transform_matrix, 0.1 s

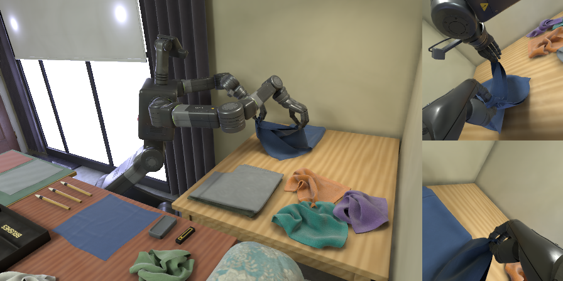R 665 -229 925, 6 -3 -100, 92 -38 7, 0, tips 16 54 118, 24 62 126, 3 56 123, -13 54 122, -27 55 109. L 508 -104 926, 14 -6 -99, -92 36 -15, 1, tips 13 -44 122, 16 -60 125, 5 -60 125, -13 -56 122, -27 -57 109. Base. Camera 186 -1423 1413, 6 92 -40, 99 -10 -7
right matrix: 0.382 0.922 0.064 0.665 0.924 -0.381 -0.028 -0.229 -0.001 0.070 -0.998 0.925; gripper: 0.000; thumb: 0.016 0.054 0.118; index: 0.024 0.062 0.126; middle: 0.003 0.056 0.123; ring: -0.013 0.054 0.122; little: -0.027 0.055 0.109
left matrix: -0.360 -0.923 0.137 0.508 -0.933 0.356 -0.057 -0.104 0.004 -0.149 -0.989 0.926; gripper: 0.001; thumb: 0.013 -0.044 0.122; index: 0.016 -0.060 0.125; middle: 0.005 -0.060 0.125; ring: -0.013 -0.056 0.122; little: -0.027 -0.057 0.109
base: 0.000 0.000 0.000

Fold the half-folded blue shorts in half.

right matrix: 0.333 0.938 0.099 0.684 0.943 -0.331 -0.031 -0.204 0.004 0.104 -0.995 0.936; thumb: 0.021 0.078 0.102; index: 0.019 0.035 0.115; middle: 0.005 0.049 0.121; little: -0.027 0.056 0.110
left matrix: -0.319 -0.936 0.150 0.526 -0.948 0.316 -0.046 -0.079 -0.004 -0.157 -0.988 0.939; gripper: 0.000; thumb: 0.021 -0.078 0.101; index: 0.020 -0.037 0.115; middle: 0.005 -0.049 0.120; ring: -0.013 -0.055 0.122
